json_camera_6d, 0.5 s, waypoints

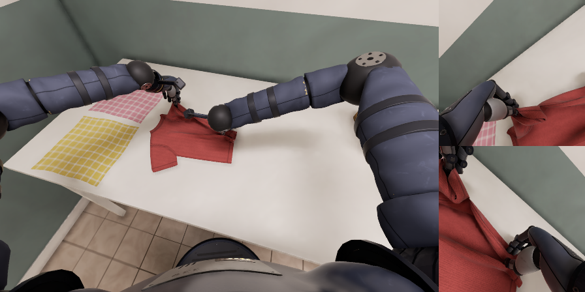R 17 -63 687, 2 52 86, 22 -84 50, 12, tips 15 34 125, 21 59 126, 4 62 126, -13 61 122, -27 63 109. L -168 -174 680, 2 50 86, -22 84 -49, 0, tips 14 -42 126, 22 -53 126, 4 -51 125, -13 -47 121, -27 -49 109. Base. Head -5 55. Camera 558, 0 -57 -82
{"right": {"position": [0.017, -0.063, 0.687], "rotation": [-0.975, -0.183, 0.130, 0.224, -0.836, 0.501], "gripper": 0.012, "thumb": [0.015, 0.034, 0.125], "index": [0.021, 0.059, 0.126], "middle": [0.004, 0.062, 0.126], "ring": [-0.013, 0.061, 0.122], "little": [-0.027, 0.063, 0.109]}, "left": {"position": [-0.168, -0.174, 0.680], "rotation": [0.974, 0.182, -0.133, -0.224, 0.844, -0.487], "gripper": 0.000, "thumb": [0.014, -0.042, 0.126], "index": [0.022, -0.053, 0.126], "middle": [0.004, -0.051, 0.125], "ring": [-0.013, -0.047, 0.121], "little": [-0.027, -0.049, 0.109]}, "base": [0.000, 0.000, 0.000], "head": [-0.086, 0.959]}

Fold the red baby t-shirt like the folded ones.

{"right": {"position": [0.017, -0.061, 0.686], "rotation": [-0.975, -0.183, 0.130, 0.224, -0.836, 0.501], "gripper": 0.000, "thumb": [0.015, 0.044, 0.124], "index": [0.021, 0.047, 0.124], "middle": [0.004, 0.050, 0.125], "ring": [-0.013, 0.051, 0.122], "little": [-0.028, 0.053, 0.109]}, "left": {"position": [-0.168, -0.174, 0.680], "rotation": [0.974, 0.182, -0.133, -0.224, 0.845, -0.486], "gripper": 0.000, "thumb": [0.020, -0.082, 0.106], "index": [0.019, -0.030, 0.116], "middle": [0.005, -0.041, 0.120], "ring": [-0.013, -0.047, 0.121], "little": [-0.027, -0.049, 0.109]}, "base": [0.000, 0.000, 0.000], "head": [-0.088, 0.959]}
